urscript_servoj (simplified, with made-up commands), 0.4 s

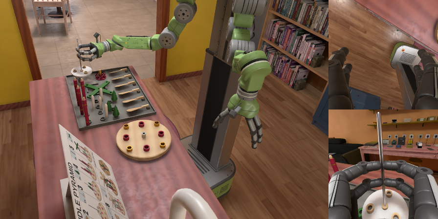R joints 49 -6 20 68 112 -66 9, 552 -424 170, 99 12 -1, 12 -99 0, 1, tips 18 -10 130, 18 7 130, -18 8 130, -18 -9 130. L joints 47 -26 95 46 65 -154 124, 332 498 237, 1 0 -100, 27 -96 0, 126, tips 18 74 147, 18 -74 147, -18 -74 147, -18 74 147. Torso joints 801. Base. Camera 965 945 879, -47 -64 -61, -83 56 4
right: servoj([0.8586, -0.1011, 0.3428, 1.1804, 1.9633, -1.1587, 0.1644])
right: rq_move(253)
right: set_thumb([0.018, -0.010, 0.130])
right: set_index([0.018, 0.007, 0.130])
right: set_middle([-0.018, 0.008, 0.130])
right: set_ring([-0.018, -0.009, 0.130])
left: servoj([0.8286, -0.4459, 1.6574, 0.8061, 1.1287, -2.6912, 2.1560])
left: rq_move(0)
left: set_thumb([0.018, 0.074, 0.147])
left: set_index([0.018, -0.074, 0.147])
left: set_middle([-0.018, -0.074, 0.147])
left: set_ring([-0.018, 0.074, 0.147])
set_torso([0.801])
set_base([0.000, 0.000, 0.0000])

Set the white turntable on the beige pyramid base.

right: servoj([0.7761, -0.2345, 0.4394, 1.3333, 1.9370, -1.3679, 0.3866])
right: rq_move(255)
right: set_thumb([0.018, -0.006, 0.127])
right: set_index([0.018, 0.001, 0.127])
right: set_middle([-0.018, 0.001, 0.127])
right: set_ring([-0.018, -0.001, 0.126])
set_base([0.000, 0.000, 0.0001])
